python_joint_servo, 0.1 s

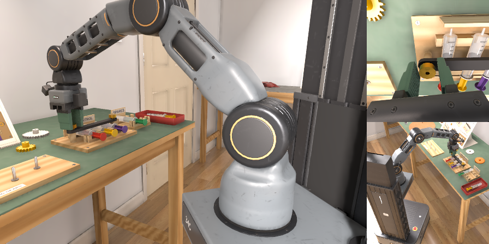R joints 47 39 73 0 68 168, 434 -404 69, 0 0 -100, -58 -82 0, 33. Torso joints 368. Base. Camera 325 390 259, -28 -93 -24, -96 28 1
arm.servo_j([0.823, 0.685, 1.278, -0.001, 1.179, 2.932])
arm.gripper.move(0.033)
torso.move(0.368)
base.move(0.000, 0.000, 0.000)

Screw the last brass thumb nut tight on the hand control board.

arm.servo_j([0.823, 0.685, 1.279, -0.001, 1.178, 2.741])
